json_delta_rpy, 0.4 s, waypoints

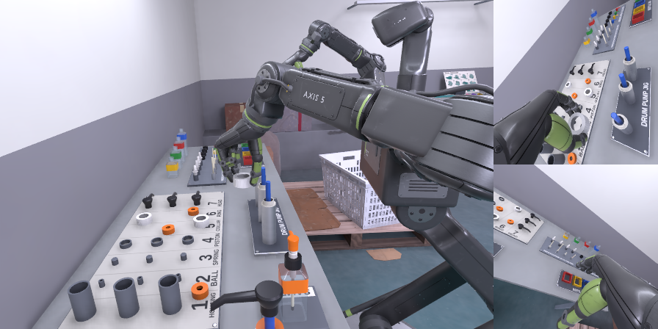R 328 -343 335, 0 0 -100, 100 0 0, 96, tips 15 -12 123, 21 106 124, 4 106 125, -13 107 122, -28 104 102. L 421 242 190, 0 0 -100, -86 52 0, 37, tips 15 -19 125, 24 -71 126, 6 -72 125, -10 -41 57, -22 -41 52. Base. Camera 313 822 413, 16 -94 -31, -99 -15 -4

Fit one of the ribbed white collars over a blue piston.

{"right": {"position": {"x": -0.4, "y": -0.8, "z": -0.3}}, "left": {"position": {"x": -45.1, "y": -47.1, "z": 13.4}, "rotation": {"roll": -0.1, "pitch": 0.4, "yaw": -0.1}, "grip": 0.23, "thumb": {"thumb_x": 1.6, "thumb_y": -13.0, "thumb_z": -2.0}, "index": {"index_x": -0.8, "index_y": 5.8, "index_z": -1.3}, "middle": {"middle_x": 0.0, "middle_y": 5.4, "middle_z": -1.1}, "ring": {"ring_x": -0.5, "ring_y": -1.3, "ring_z": -1.1}, "little": {"little_x": 0.2, "little_y": -0.4, "little_z": -0.9}}}
